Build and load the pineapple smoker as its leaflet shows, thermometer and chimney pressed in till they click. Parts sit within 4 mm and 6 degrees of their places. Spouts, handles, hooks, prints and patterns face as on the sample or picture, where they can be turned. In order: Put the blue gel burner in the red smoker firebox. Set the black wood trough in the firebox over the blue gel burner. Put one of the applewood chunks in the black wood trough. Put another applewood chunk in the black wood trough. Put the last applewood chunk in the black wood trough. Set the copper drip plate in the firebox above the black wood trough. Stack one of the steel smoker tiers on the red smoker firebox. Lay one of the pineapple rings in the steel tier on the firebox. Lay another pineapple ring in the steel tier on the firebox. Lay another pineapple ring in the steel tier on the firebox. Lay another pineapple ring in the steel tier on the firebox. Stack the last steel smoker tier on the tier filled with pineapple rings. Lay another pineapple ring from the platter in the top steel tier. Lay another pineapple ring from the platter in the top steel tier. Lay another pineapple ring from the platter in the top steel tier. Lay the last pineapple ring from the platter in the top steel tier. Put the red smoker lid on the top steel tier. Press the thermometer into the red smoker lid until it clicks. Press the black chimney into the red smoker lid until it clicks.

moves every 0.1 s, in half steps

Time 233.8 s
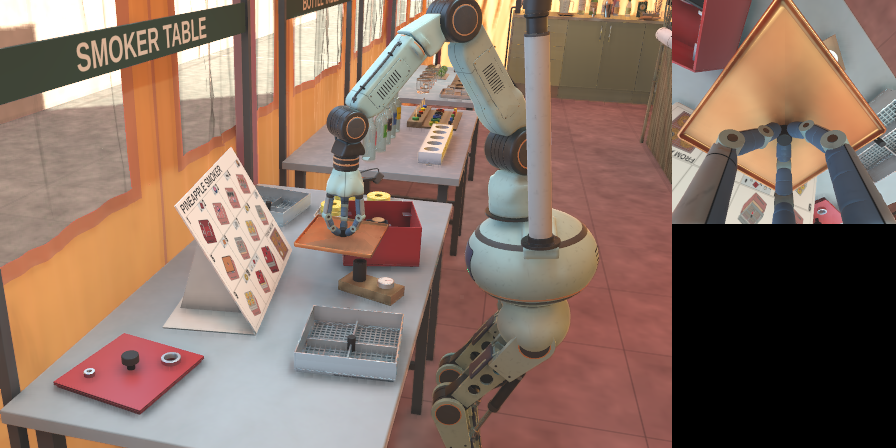C522 R503660637500600500495500400011t500488646i511506647m486508647e562542669

B501466500
B501467500
B501470500
B500473500
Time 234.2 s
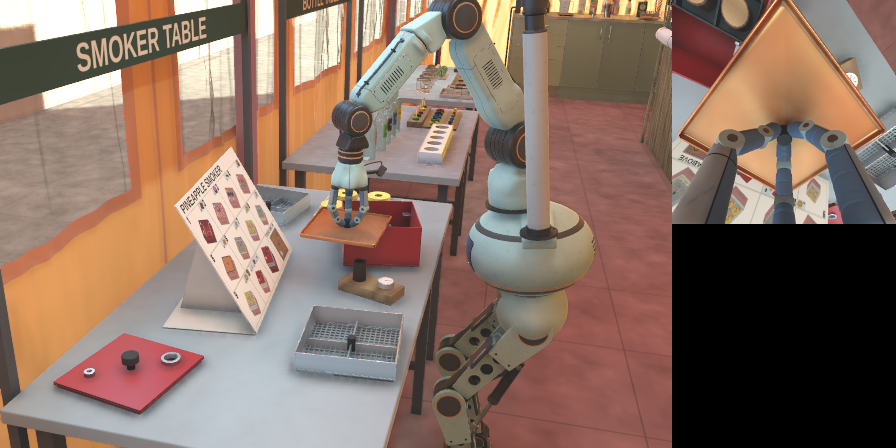C522 R506660651500600500495500400011t500488646i511506647m486508647e565542683

B500476500
B500480500
B501483500
B501486499
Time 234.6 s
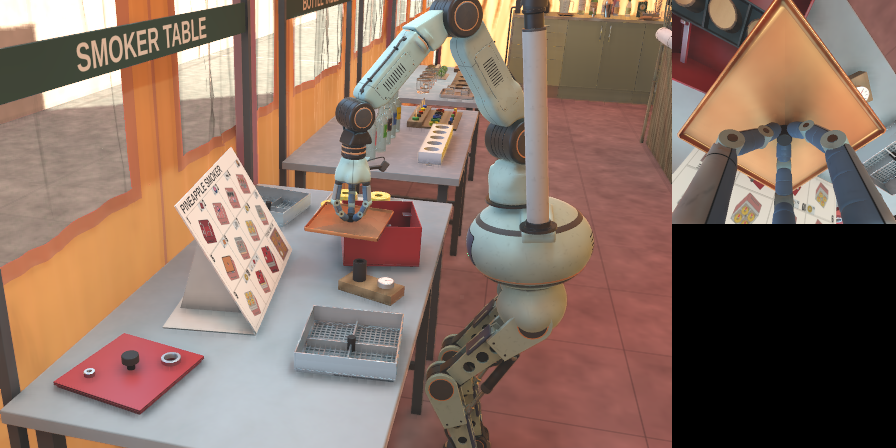C522 R508660660500600500495500400011t500488646i511506647m486508647e568542692

B500490499
B500494500
hold
hold
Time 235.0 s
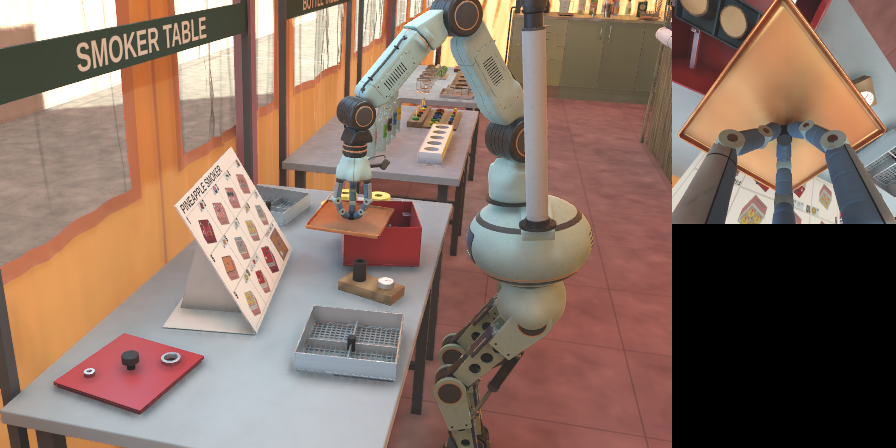C522 R509660663500600500495500400011t500488646i511506647m486508647e568542694

hold
hold
hold
R511498519500494500500i479491487m521491487
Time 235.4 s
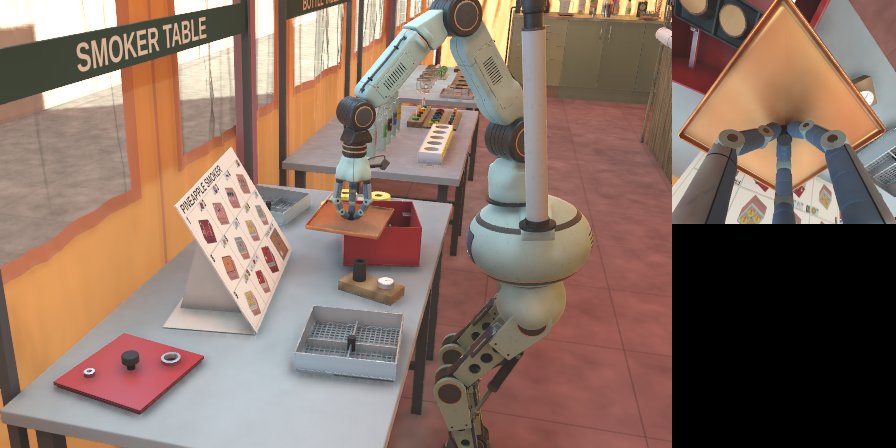C522 R508660663500600500495500400011t500488646i511506647m486508647e568542694

R520498536500486500500
R529498550500478500500
R533500556500472500500
R532502558502470501500
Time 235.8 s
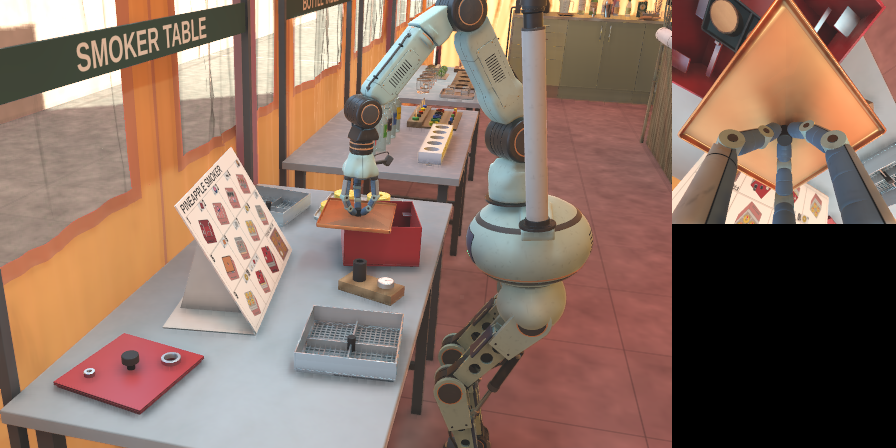C522 R514661673500600500510500401011t500488646i511507647m486508647e573539699

R529506554502472501500
R526508546500480500500
R521506535500488500500
R514502522
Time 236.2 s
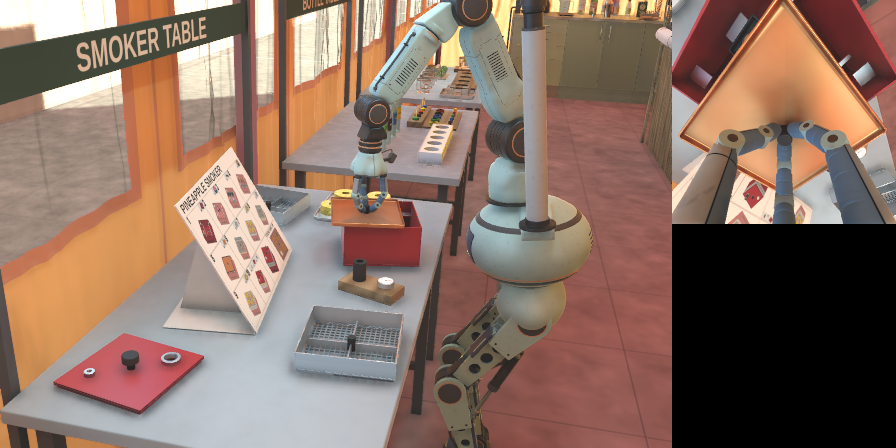C522 R520663683500600499526500403011t500488646i511507647m487508647e576537703

R505498512
hold
R502498501
hold
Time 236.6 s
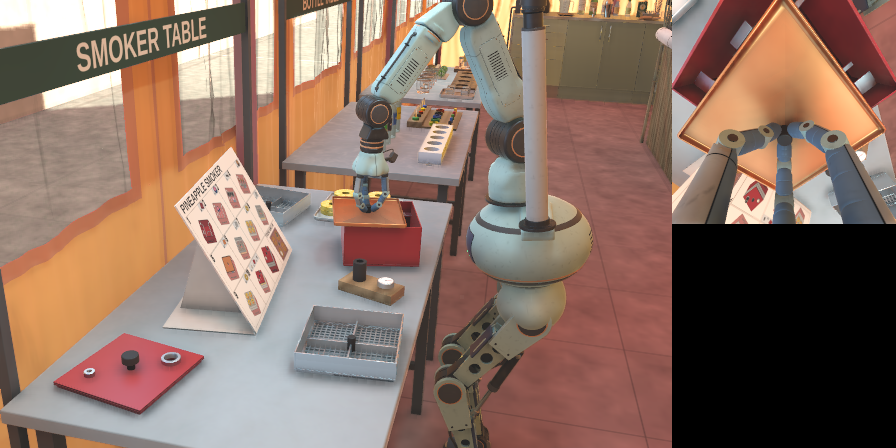C522 R520663684500600500526500403011t500488646i511507647m487508647e577537704

R500496500
hold
hold
hold
